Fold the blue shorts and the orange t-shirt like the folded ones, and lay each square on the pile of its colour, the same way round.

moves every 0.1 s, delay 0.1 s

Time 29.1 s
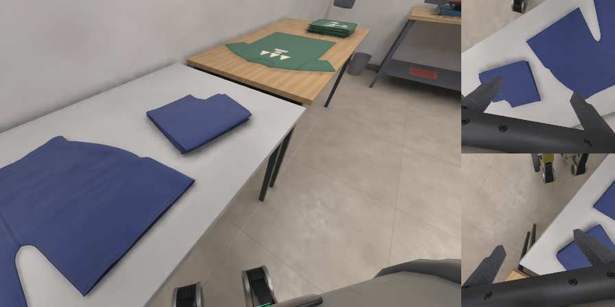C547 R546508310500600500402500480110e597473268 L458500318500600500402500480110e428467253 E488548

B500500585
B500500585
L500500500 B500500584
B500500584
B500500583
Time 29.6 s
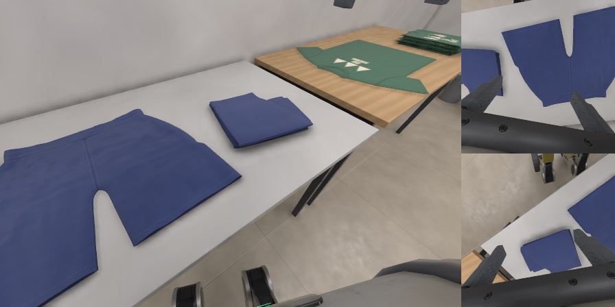C547 R546508310500600500402500480110e597473268 L458500318500600500402500480110e428467253 E488548

B500500582
B500500580
B500500579
B500500577
B500500575
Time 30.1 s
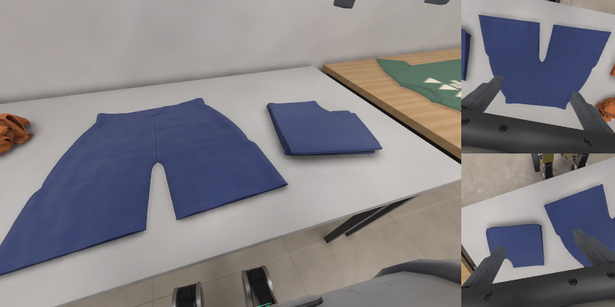C547 R546508310500600500402500480110e597473267 L458500318500600500402500480110e428467253 E488548

B500500572
B500500570
B500500567
B500500564
B500500560
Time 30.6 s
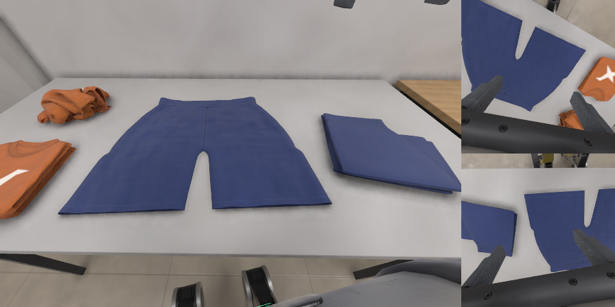C547 R546508310500600500402500480110e597473267 L458500318500600500402500480110e428467253 E488548

B500500557
B500500553
L501500500 B500500549
R501500500 B500500545
B500500541
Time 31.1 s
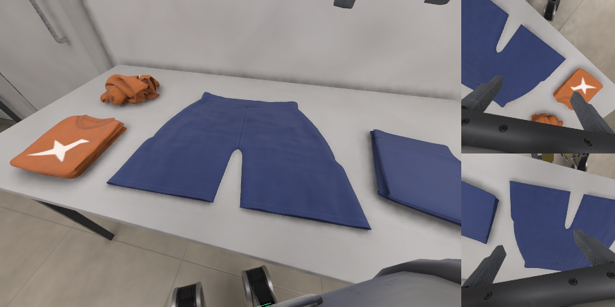C547 R546508310500600500402500480110e598474266 L458500318500600500402500480110e428467254 E488548

B500500537
B500500533
B500500528
B500500523
B500500518
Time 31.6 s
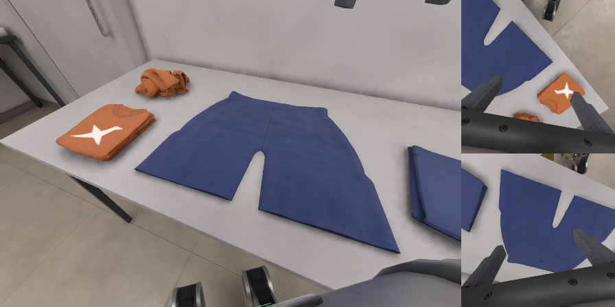C547 R546508310500600500402500480110e598474265 L458500318500600500402500480110e429467255 E488548

B500500514
R501500499 L501500501 B500500509
B500500504
hold
hold
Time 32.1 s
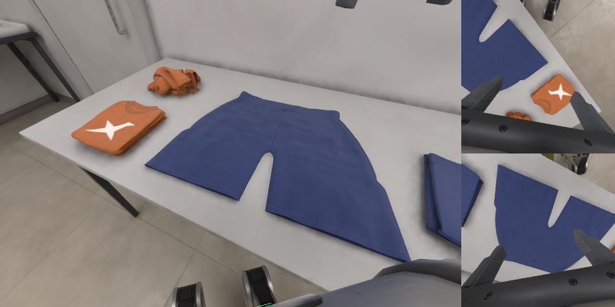C547 R546508310500600500402500480110e599474265 L458500318500600500402500480110e429467255 E488548

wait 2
R501500501500501501500
R502500502501503502500
R504500505501505503500
R506501507501507505500e506503495
R508501509502509507500e509505493
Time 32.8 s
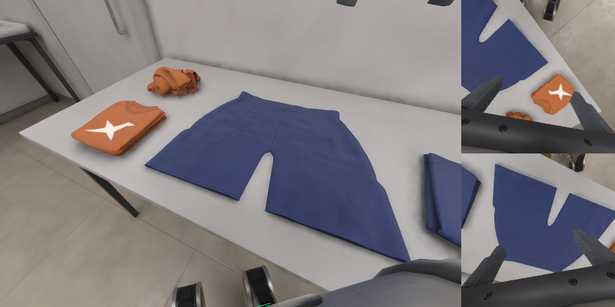C547 R547508311497600501401497484110e600475264 L458500318500600500402500480110e429467256 E488548

R510501511503511508500e511507493
R512502513503514510500e513509492
R514502515503516512500e515511491
R516503517503517513500e516513491
R518504519502518514500e517515491
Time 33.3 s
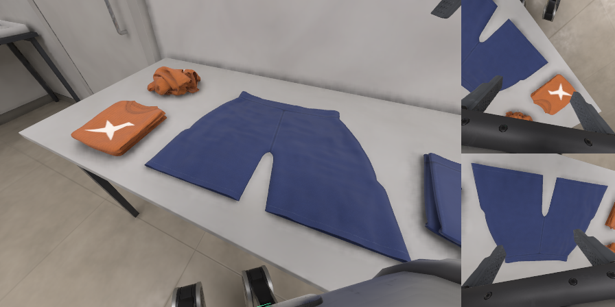C547 R553509317481598508402480507110e607479260 L458500318500600500402500480110e429467255 E488548

R519505521502520516500e518518491
R521506523502521518500e519521491
R522509524501522519500e519524491
R523512525500523521500e518526492
R522514527499523522500e518529494
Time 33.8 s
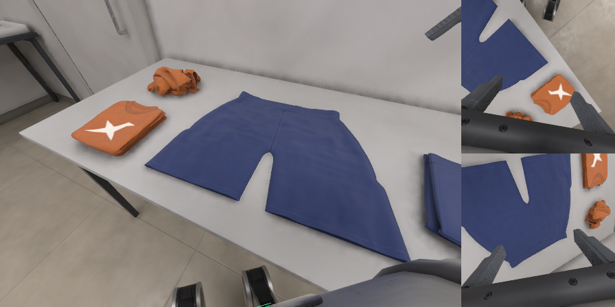C547 R566513331454585526427447544110e619493254 L458500318500600500402500480110e429467255 E488548

R521517528498523523500e516530497
R520521530496523524500e515533499
R517524531495522524500e513535502
R512528531494521524500e510535505
R506531531493519525500e508538507
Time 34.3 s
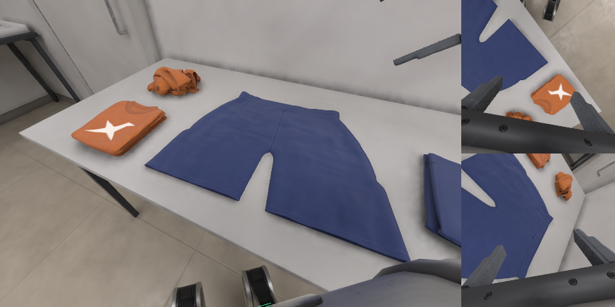C547 R576523345437564544476430568110e625508254 L458500318500600500402500480110e429467255 E488548

R501533532492517524500e505538512
R495536532492516522500e502535516
R488539532492513519500
R481539531494509515500e495534525
R473540530496504509500e491529528
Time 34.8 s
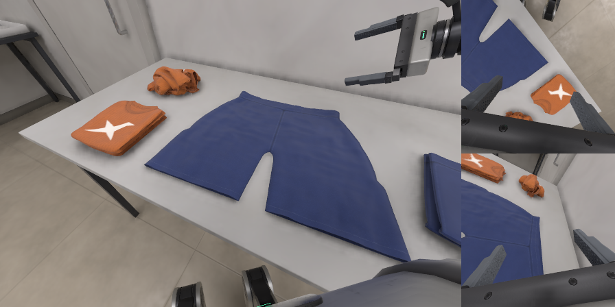C547 R574544365429540558531444577110e626532264 L458500318500600500402500480110e429467255 E488548

R465536529500500502500e486525532
R457533528504495494500e481522537
R454530525506491488500e477515539
R453523522509489484500e475506538
R451518520511488481500e472499539
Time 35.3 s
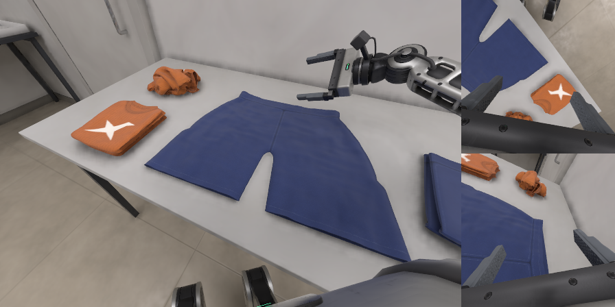C547 R552562380427542554522439576110e615542285 L458500318500600500402500480110e429467255 E488548

R451514519512487478500e470493537
R453511517513485476500e468486535
R457509514514484475500e467482532
R462508512514484474500e467481527
R469508509514485472500e468477524
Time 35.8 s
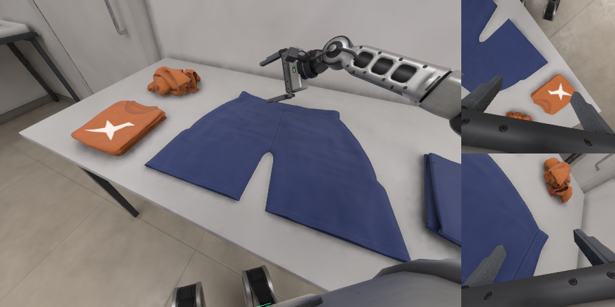C547 R526569390436560547471424557110e597535304 L458500318500600500402500480110e429467255 E488548

R476508508513485472500e469475518
R484507507511485473500e470475515
R490505507510487473500e472476511
R495503507510488474500e474479509
R499500508509489475500e476481506
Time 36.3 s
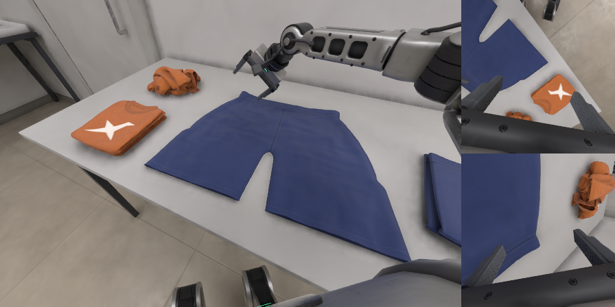C547 R516572394457577548425440529110e584524311 L458500318500600500402500480110e429467255 E488548

R503496509508490476500e477481504
R505493509508492478500e479482503
R506490509507493481500e482483501
R507489509506494483500e484485500
R507489508506495485500e486485499
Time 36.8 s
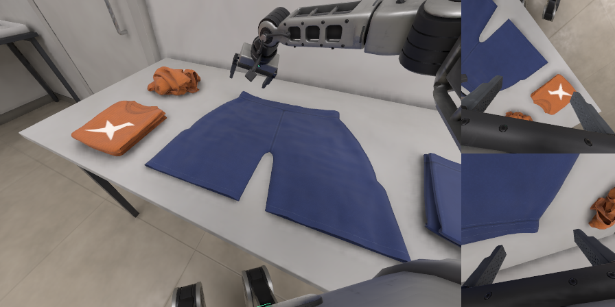C547 R518569399485582555402479505110e570512313 L458500318500600500402500480110e429467255 E488548

R506490506505496487500
R505490506504498490500
R504492505503499493500
R502495502502499496500
R501498501501499498500
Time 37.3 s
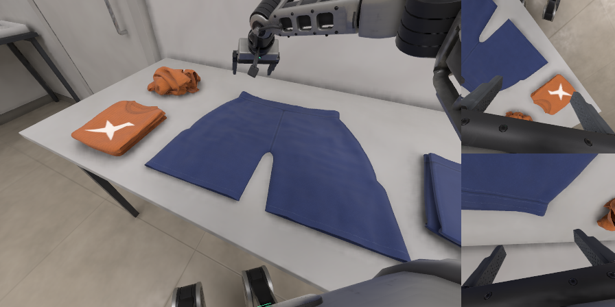C547 R521564402498579561400499498110e566508313 L458500318500600500402500480110e429467255 E488548

hold
hold
hold
L500503500500499500500
R500502501500500500495 L499508501499498499495e493504504
R499504502 L498515502498496498500e488508507
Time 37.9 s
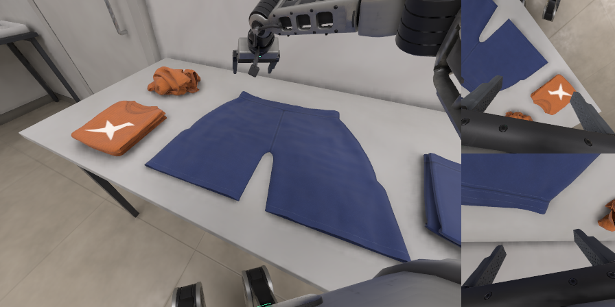C547 R521564403498579562400500498110e566508313 L458500318500600500402500479110e429467255 E488548

R499506502500500500494 L498521504497494498495e486510508
R499507503 L497527505497491498500
R499508504500500500494 L496533505496490497494
R499508504 L495536505496490496500
R499508504500500500494 L496536505496490496495
